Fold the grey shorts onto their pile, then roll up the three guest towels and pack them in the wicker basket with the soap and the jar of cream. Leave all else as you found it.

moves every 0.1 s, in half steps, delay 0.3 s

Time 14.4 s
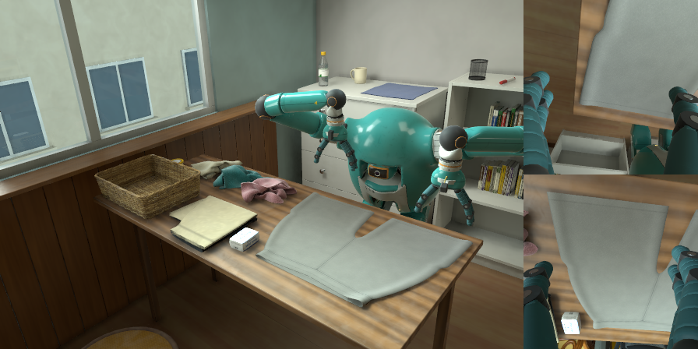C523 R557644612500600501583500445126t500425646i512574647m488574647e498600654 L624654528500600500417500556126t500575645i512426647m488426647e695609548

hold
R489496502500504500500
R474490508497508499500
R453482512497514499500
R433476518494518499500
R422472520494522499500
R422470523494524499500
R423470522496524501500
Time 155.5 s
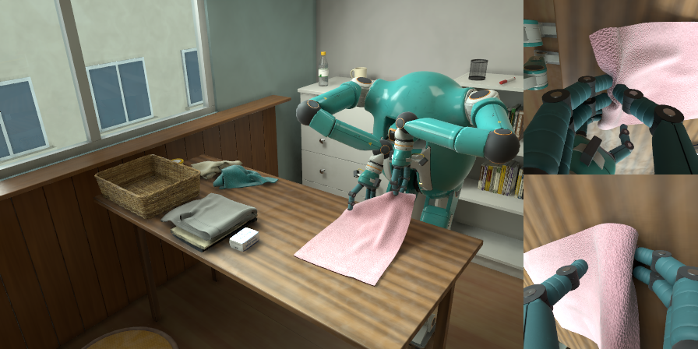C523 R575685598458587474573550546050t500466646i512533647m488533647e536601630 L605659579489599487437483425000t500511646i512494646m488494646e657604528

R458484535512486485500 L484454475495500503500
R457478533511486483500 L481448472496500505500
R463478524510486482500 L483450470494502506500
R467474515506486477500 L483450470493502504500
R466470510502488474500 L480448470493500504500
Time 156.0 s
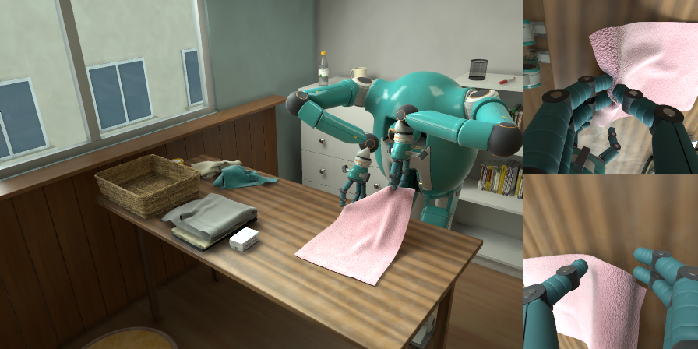C523 R567681605470593477573538557050t500466646i512533647m488533647e524592646 L601649573486598484437478425000t500511646i512494646m488494646e659597527

R464464504501490473500 L481450472492500505500
R466462499501490473500 L483450470491500508500
R466456491500488471500 L485450469489500509500
R464454485499488472500 L482448469489500509500
R462450479500488474500 L480450470488500508500
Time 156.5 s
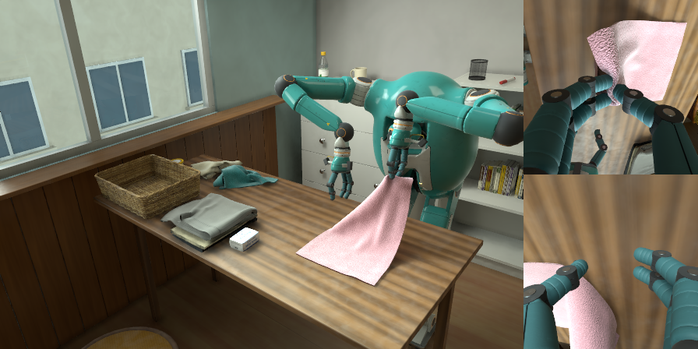C523 R559673608495597477573519566050t500466646i512533647m488533647e517581670 L596635566480595477438470427000t500511646i512494646m488494646e661590527

R466450474500488474500 L481452472490500507500
R474456474499490477500 L486460476493500507500
R482466480501494483500 L491470482494500506500e508480502
R493482490501496490500 L495486492
L499496498498500501500
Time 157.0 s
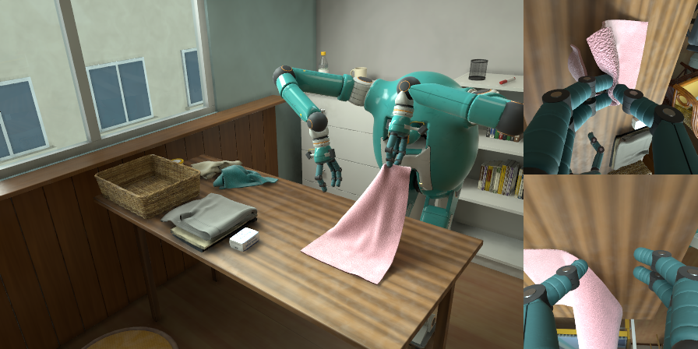C523 R551660602521595476569503573050t500466646i512533647m488533647e517577682 L591622558473591469441459430000t500511646i512494646m488494646e663583527

hold
R500500500
hold
hold
hold
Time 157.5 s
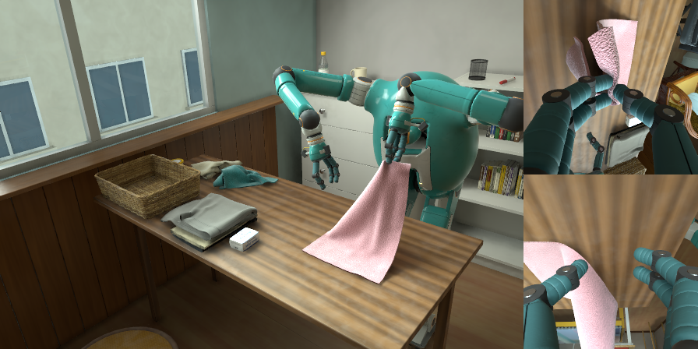C523 R550658601526594477567500574050t500466646i512533647m488533647e517578682 L591620557472591468441458431000t500511646i512494646m488494646e663582527

hold
hold
hold
hold
hold
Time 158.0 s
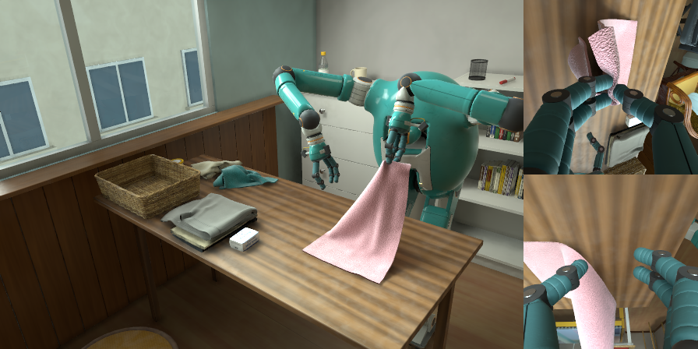C523 R550658601525594477567500574050t500466646i512533647m488533647e517578682 L591620557472591468441458431000t500511646i512494646m488494646e663582527

hold
hold
hold
hold
hold
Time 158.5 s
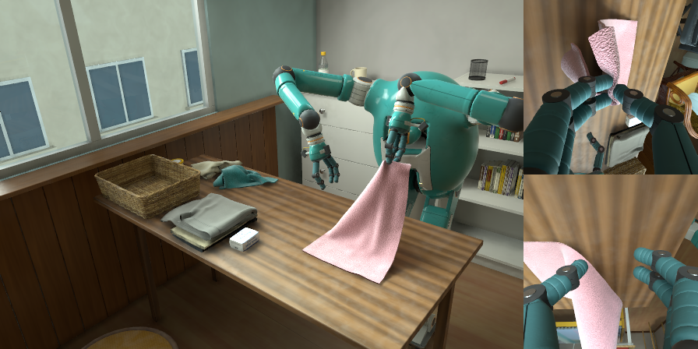C523 R550658601525594477567500574050t500466646i512533647m488533647e517578682 L591620557472591468441458431000t500511646i512494646m488494646e663582527

hold
hold
hold
hold
hold
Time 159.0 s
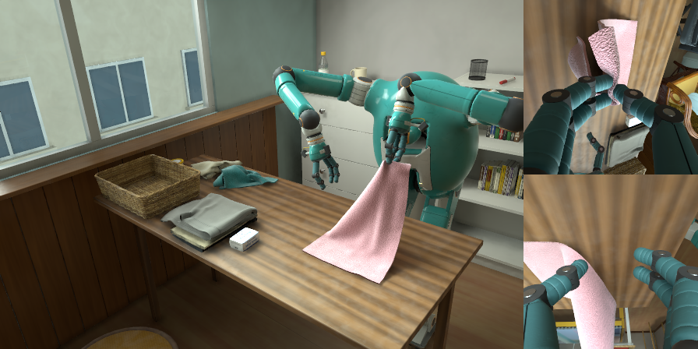C523 R550658601525594477567500574050t500466646i512533647m488533647e517578682 L591620557472591468441458431000t500511646i512494646m488494646e663582527

hold
hold
hold
hold
hold
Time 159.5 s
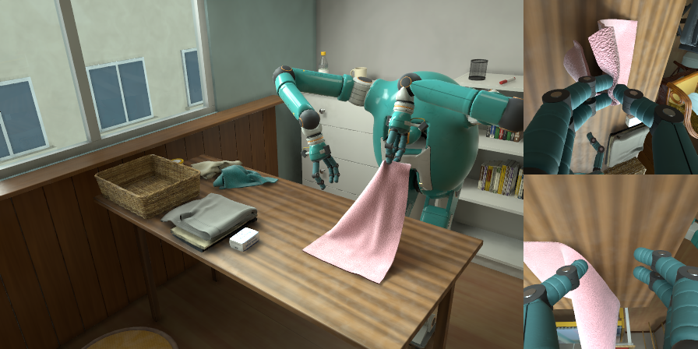C523 R550658601525594477567500574050t500466646i512533647m488533647e517578682 L591620557472591468441458431000t500511646i512494646m488494646e663582527

hold
hold
hold
hold
hold
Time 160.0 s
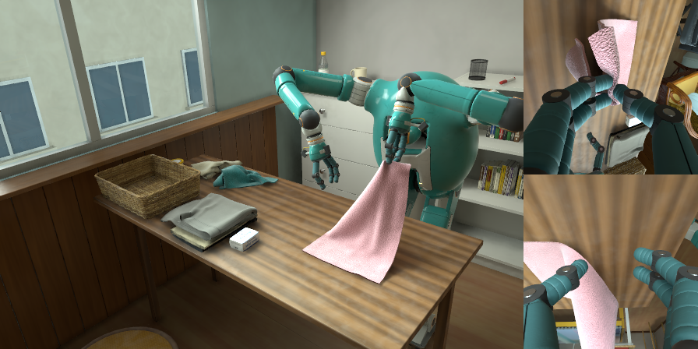C523 R550658601525594477567500574050t500466646i512533647m488533647e517578682 L591620557472591468441458431000t500511646i512494646m488494646e663582527

L499498498501494502500
L498498494503486505500
L496496491507478507500
L495496489509472511500
L494496487509470511500
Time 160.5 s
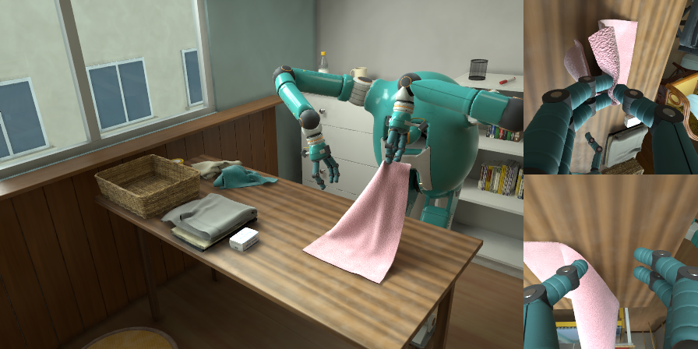C523 R550658601525594477567500574050t500466646i512533647m488533647e517578682 L591620556472590468445457428000t500511646i512494646m488494646e663582527

L494496487509470511500
L494494487509470511500
L494494487508468512500
L494496487508468512500
L495496489509470511500
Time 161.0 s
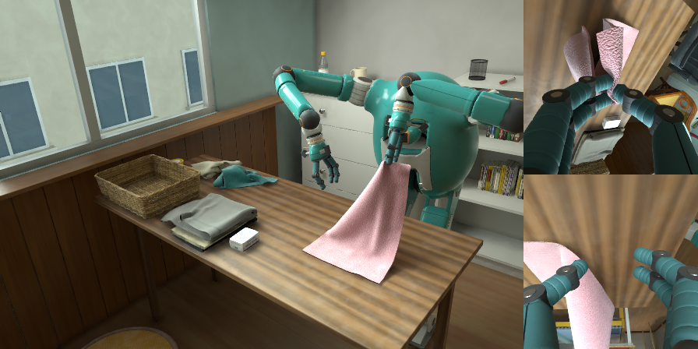C523 R550658601525594477567500574050t500466646i512533647m488533647e517578682 L589619553472591469471461413000t500510646i512495646m488494646e664583527

L497496488509470511500
L496496486509470511500
L494496487509470511500
L495496489510470512500
L495496489509470513500
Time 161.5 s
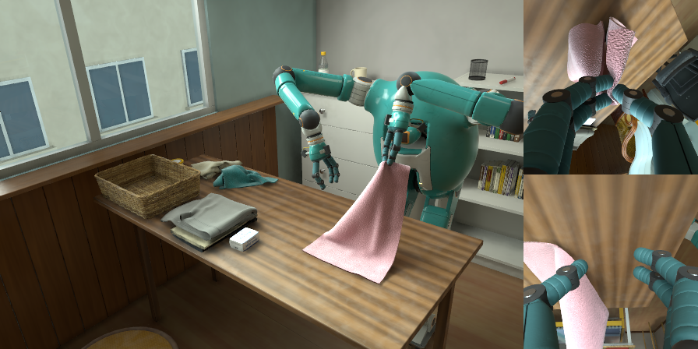C523 R550658601525594477567500574050t500466646i512533647m488533647e517578682 L588618550472591468501467405000t500510646i512495646m488494646e664583527

L494496487508468512500
L494494487509468511500
L495494489509470511500
L495496489509470511500e504494499
L494496487509470511500e504494499
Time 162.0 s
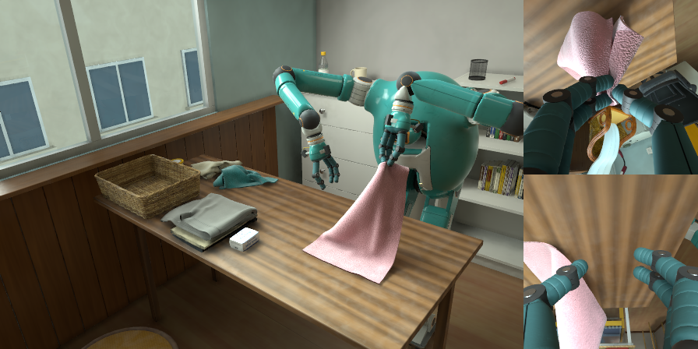C523 R550658601525594477567500574050t500466646i512533647m488533647e517578682 L586617546472591469532478408000t500510646i512495646m488494646e664584527

L494494487509470511500
L495496489509470511500
L496498491507476510500
L497498492504482507500
hold
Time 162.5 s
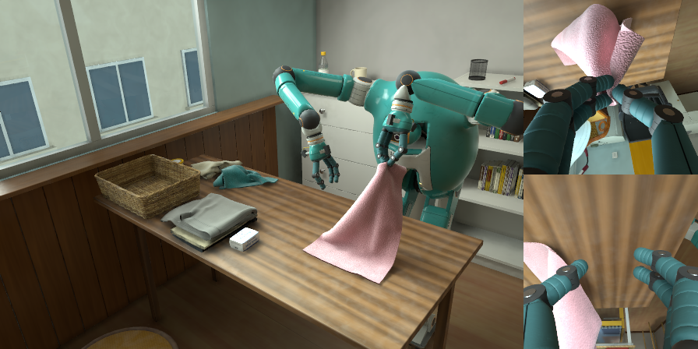C523 R550658601525594477567500574050t500466646i512533647m488533647e517578682 L585616543472591469558490419000t500510646i512496646m488494646e664584527

L500498500501498502500
hold
hold
hold
hold
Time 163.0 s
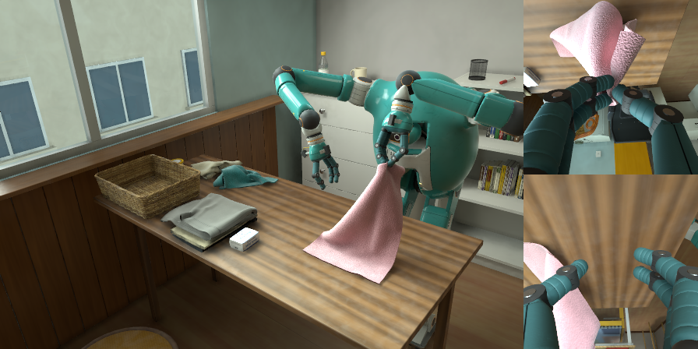C523 R550658601525594477567500574050t500466646i512533647m488533647e517578682 L584615542471591469565494424000t500510646i512496646m488494646e665584527

hold
hold
hold
hold
hold
hold
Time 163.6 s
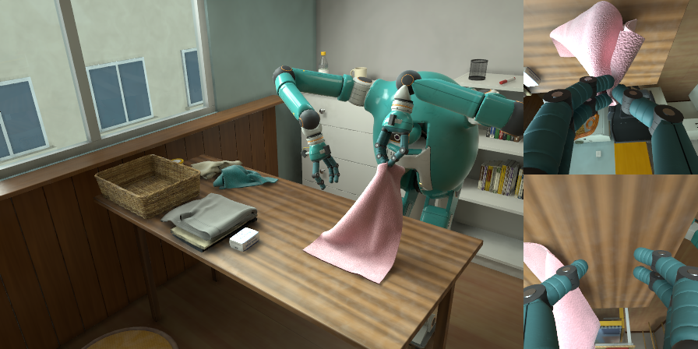C523 R550658601525594477567500574050t500466646i512533647m488533647e517578682 L584615542471591469564494424000t500510646i512496646m488494646e665584527

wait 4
L504500509499506496500
L510500519498514494500
L518500531499522491500
L522502538500528488500
L524504540498530487500
L524506540497530485500e506482501
L522506538497530485500e507474503
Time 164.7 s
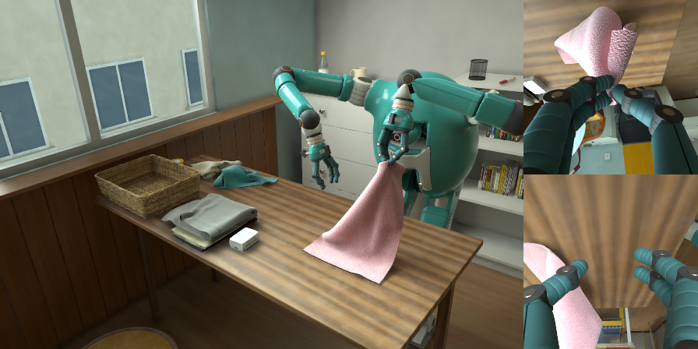C523 R550658601526594477567500574050t500466646i512533647m488533647e517578682 L587615547472592471554490417000t500510646i512496646m488495646e665584527

L522508538500532486500e504484502
L523510535500532486500e497496502
L522510533498530487500e496500501
L519510533498530487500e491502501
L519512533500532486500e489502502
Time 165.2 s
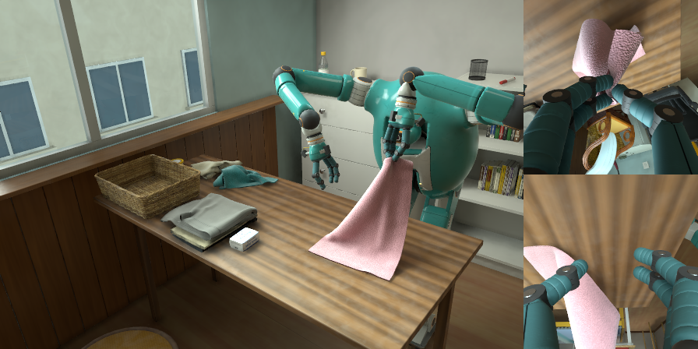C523 R550658601526594477567500574050t500466646i512533647m488533647e517578682 L594617557477595477526483405000t500510646i512495646m488495646e666580527

L521516532500532486500e493504500
Re502494496 L520518530501532487500
L521528529506530487500
L523538528506530487500
L524550525506530487500
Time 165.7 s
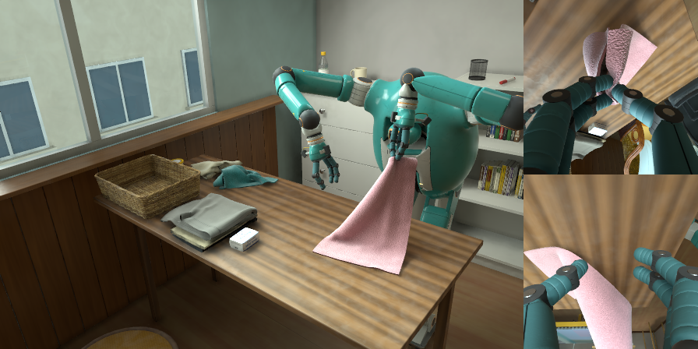C523 R550658601525594477567500574050t500466646i512533647m488533647e517577682 L600621566483597481495480402000t500510646i512495646m488495646e664581527

R500500500 L521556522507532488500
L519560518507532488500
L518562517507530488500
L514564515505526489500i500508497
L510564512504522492500
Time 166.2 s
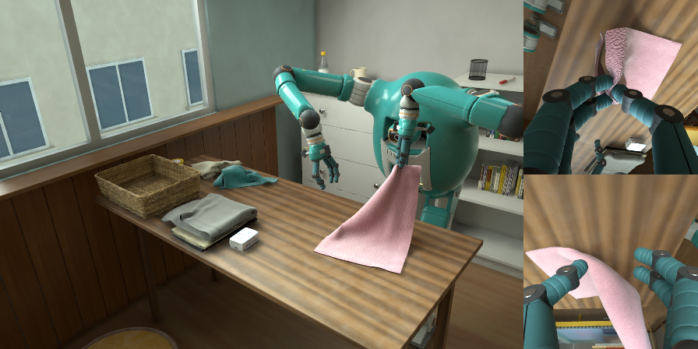C523 R550658601526594477567500574050t500466646i512533647m488533647e517577682 L606633573490599490465488407000t500510645i512494646m488495646e664589526

L509566511506518494500
L508570509507518496500
L507576507504518495500
L506578506504518495500
L502564503503514498500
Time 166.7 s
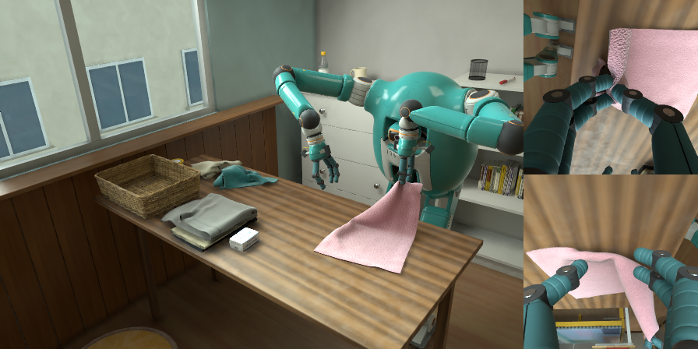C523 R550658601525594477567500574050t500466646i512533647m488533647e517577682 L609651577497600497445496416000t500510645i512494646m488495646e664601526

L501546502503510498500e504520502
L501524502
L500508500
hold
hold
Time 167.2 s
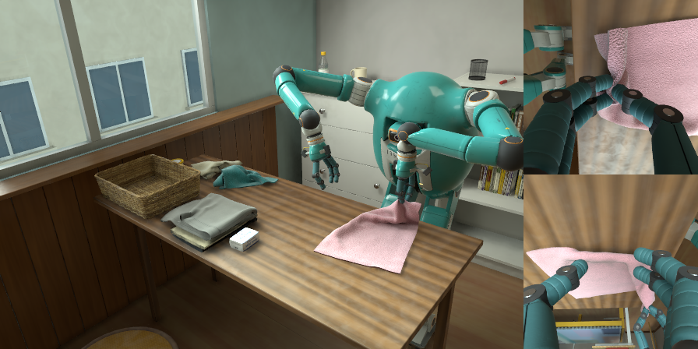C523 R550657601525594477567500574050t500466646i512533647m488533647e517577682 L610668578501600500435501424000t500510645i512494646m488496646e665609526

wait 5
Rt500493500i500507500m500507500 Lt500493496i500505497m500504498
Rt500485500i500515500m500515500 Lt500510500i500487501m500486502
Rt500486500i500515500m500514500 Lt500531502i500471502m500470503
Lt500537502i500465502m500464502
Lt500530499i500468499m500469499
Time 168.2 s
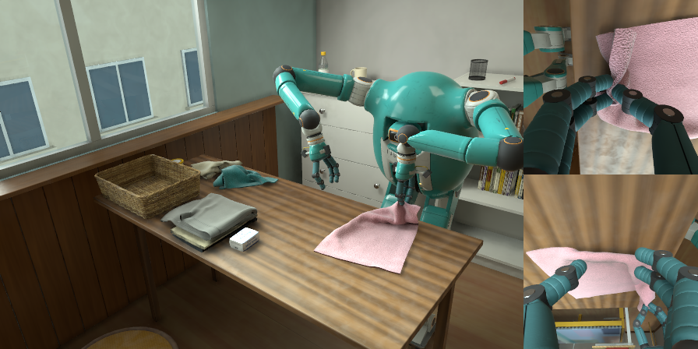C523 R550658601525594477567500574063t500459646i512539647m488539647e517577682 L610668578500600500435500424000t500511645i512493646m488494646e665610526

Lt500516498i500480498m500479498
hold
Li500495499m500495499
hold
hold
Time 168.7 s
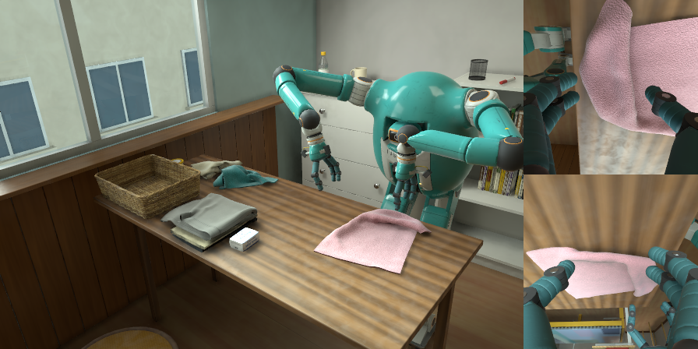C523 R550658601525594477567500574081t500451646i512549647m488548647e517577682 L610668578500600500435500424079t500549646i512453647m488453647e665610526

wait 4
R502500492502500503500 L497486492
R506500472505500508500 L490460478
R512500456509500511500 L484438465498500501500
R513500451510498512500 L481430460
R511500452510498512500 L479446457
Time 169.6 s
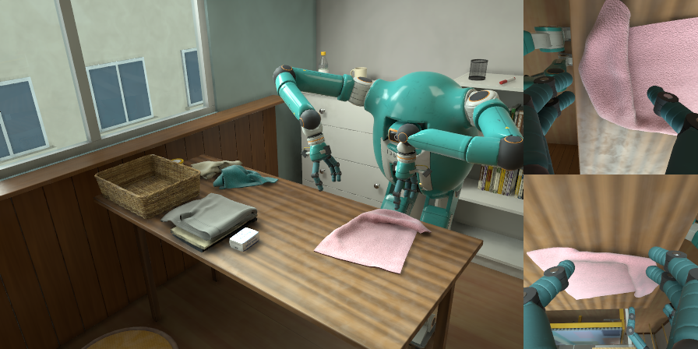C523 R550658598523595479567500574081t500451646i512549647m488548647e517577678 L609664576500600500435500424082t500550645i512451646m488451647e665607526

R513500453510500512500 L474478450
R513500453509500513500 L473502444
R513500453509498513500e530488430 L470512440
R511500452510498512500 L470512440
R513500453509500511500 L470512440
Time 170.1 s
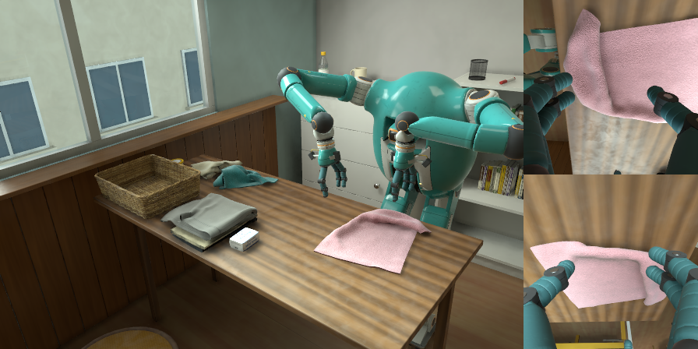C523 R553658586512599489566500575081t500451646i512549647m488548647e522575658 L603654563500600500435500424082t500550645i512451646m488451647e667601525

R511500455509500511500 L470512440
R511500455509498513500 L470512440
R511500462508498512500 L478510452
R507500481 L489504476
L497500495
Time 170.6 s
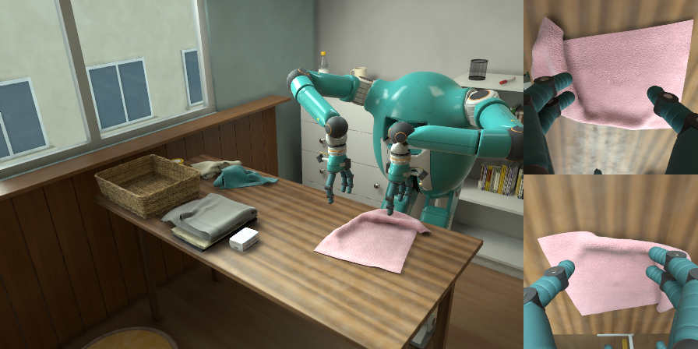C523 R556658573502600498565500576081t500451646i512549647m488548647e531575641 L594657547501600500435501424082t500550645i512451646m488451647e666602525

hold
hold
R489508483500498500500t500502500 L496510483499498503500t500497500i500501500m500501500
R480518465500496500500t500505500i500498500m500497500 L490518463499494503500t500493500i500504500m500504500
R473532451502492499500t500503500e519534466 L485530448500492500500t500497500
